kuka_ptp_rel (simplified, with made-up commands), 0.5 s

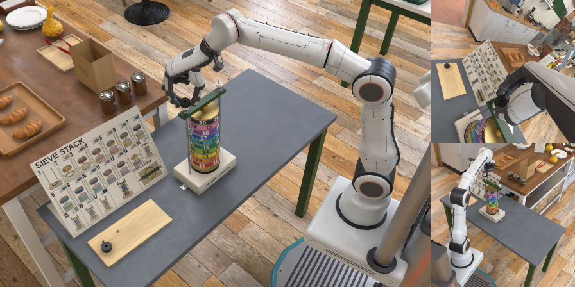R joints -10 8 78 -9 69 -35, 659 167 412, 0 1 -100, 91 41 0, 28, tips 21 41 177, 34 89 179, 9 91 179, -14 57 94, -30 55 84. Torso joints 429. Base. Camera 7 1006 1303, 38 -59 -72, -84 -54 0

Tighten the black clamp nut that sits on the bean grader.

PTP_REL {A1 -8.73, A2 -0.71, A3 0.95, A4 -29.04, A5 3.29, A6 46.01}
GRIP(9.7)
SET_thumb({thumb_x 2.6, thumb_y 15.6, thumb_z -4.0})
SET_index({index_x -1.3, index_y -6.9, index_z -2.0})
SET_middle({middle_x 0.0, middle_y -8.3, middle_z -2.8})
SET_ring({ring_x 0.2, ring_y -0.3, ring_z -6.7})
SET_little({little_x 0.8, little_y 1.4, little_z -4.9})
